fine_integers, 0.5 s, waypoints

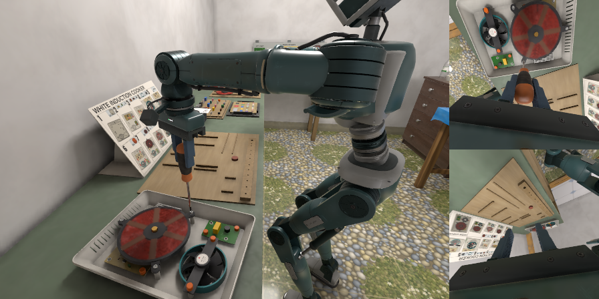R 444 -56 1023, -11 71 -70, -99 -15 -1, 46. L 220 584 1000, 0 0 -100, 100 1 0, 29. Base. Camera -173 859 1275, 61 -64 -47, -73 -68 -1
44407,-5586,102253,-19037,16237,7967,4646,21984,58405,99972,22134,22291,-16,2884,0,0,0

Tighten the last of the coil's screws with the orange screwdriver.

44394,-5620,102247,-19035,16236,7974,4646,21718,58357,100020,6283,30754,25,1577,-1,0,1
